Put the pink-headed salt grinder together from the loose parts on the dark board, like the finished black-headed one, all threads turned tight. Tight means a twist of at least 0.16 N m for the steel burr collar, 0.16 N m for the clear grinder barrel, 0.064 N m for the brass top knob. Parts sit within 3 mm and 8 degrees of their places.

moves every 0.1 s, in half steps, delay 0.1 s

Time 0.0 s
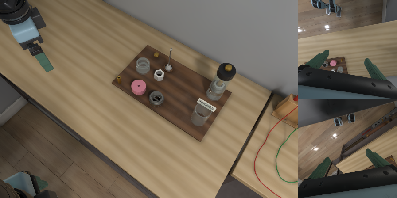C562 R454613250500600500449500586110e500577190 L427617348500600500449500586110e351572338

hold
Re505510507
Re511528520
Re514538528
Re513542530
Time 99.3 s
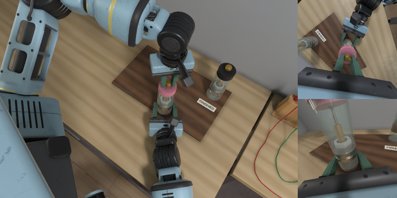C562 R513683343501526597600500499057e517671212 L514645340500600500400500496021e441582363

L500504500500620500500
L500504500500620500500e502524512
L500504500500620500500
L500504500500618500500
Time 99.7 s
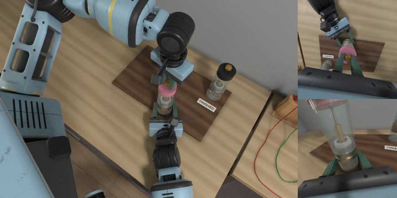C562 R513683343501526597600500499057e517671212 L514645340500600500434500575021e442587366

L498504500500620500500
L498504500500620500500e503520509
L500504500500620502500
L500504502500620502500
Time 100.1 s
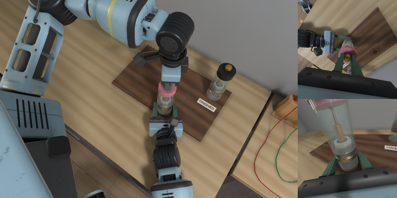C562 R513683343501526597600500499057e517671212 L514645340501600500517500599021e442590367

L500504500500620500500
L500504500500620500500e503518507
L500504500500620500500
L500504500500620500500
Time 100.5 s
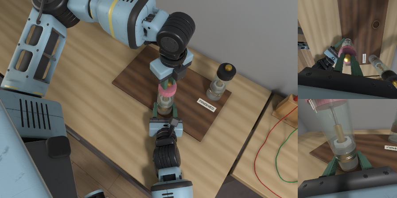C562 R513683343501526597600500499057e517671212 L514645340500600500587500549021e443593368

L498504500500620500500e503516505
L500504500500618500500
L500504500500620500500
L500504500500620500500e503514505
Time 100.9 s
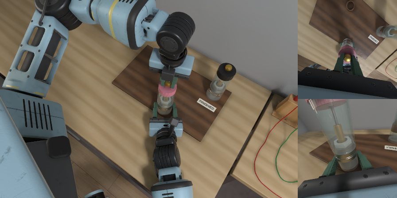C562 R513683343501526597600500499057e517671212 L514646340500600500588500452021e443597369

L500504500500618500500
L500504502500620500500
L500504502500618500500e504514503
L500504500500612500500
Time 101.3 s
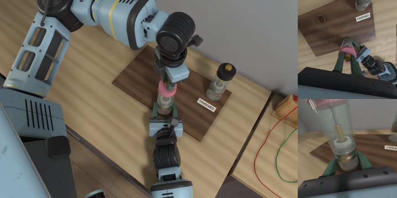C562 R513683343501526597600500499057e517671212 L514646340500600500518500402021e444599370

L500504500500570500500
hold
L500504500500504500500
hold
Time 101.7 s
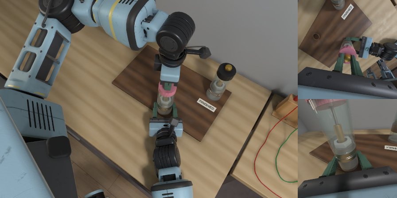C562 R513683343501526597600500499057e517671212 L514646340500600500487500401021e444600370

L500504500500500500510
L500502500500498500508
L500500500500490500500
L500498500500450500500
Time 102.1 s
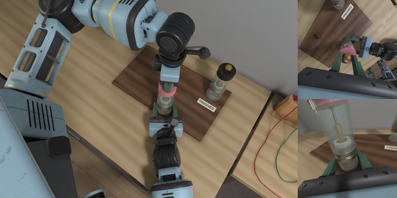C562 R513683343501526597600500499057e517671212 L514646340500600500488500401031e444600370

L500498500500406500500e500494498
L500498500500386502500
L500500500500380502500
L500500500500380500500e498492498
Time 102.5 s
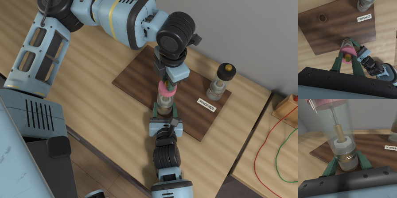C562 R513683343501526597600500499057e517671212 L514645340500600500553500415029e443599370

L500500500500382500500
L500502500500382500500
L500500500502380500500e499486496
L500500500500382500500
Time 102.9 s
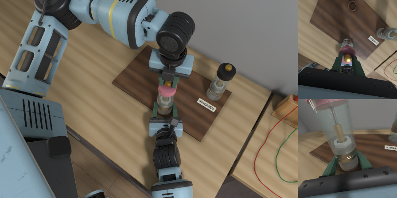C562 R513683343501526597600500499057e517671212 L514646340500600500599500488029e443596369

L500500500500380500500
L500500500500382500500e501490496
L500500500500382500500
L500500500500380500500
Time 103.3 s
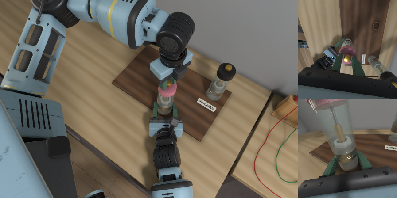C562 R513683343501526597600500499057e517671212 L514646340500600500572500570029e442593368

L500500500500380500500e501488494
L500500500500380500500
L500500500500382500500
L500498500500382500500
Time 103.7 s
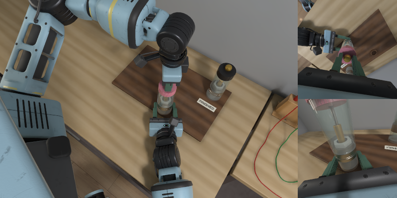C562 R513683343501526597600500499057e517671212 L514646340500600500490500600029e442590367

L500500500500382500500e499486494
L500500500500380500500
L500500500500380500500
L500500500500382500500e497484491
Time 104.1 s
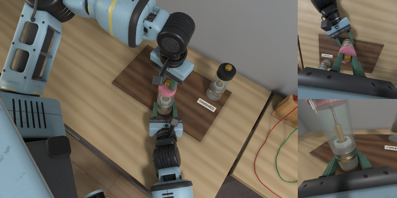C562 R513683343501526597600500499057e517671212 L514645340500600500411500546029e441585365

L500500500500380500500
L500500500500380500500
L500498500500382500500e498480490
L500500500500382500500
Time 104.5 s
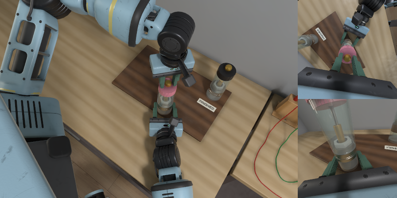C562 R513683343501526597600500499057e517672212 L514645340500600500405500470029e441582363

L500502500500390500471
L500500500500432500500
L500500500500476500500
hold
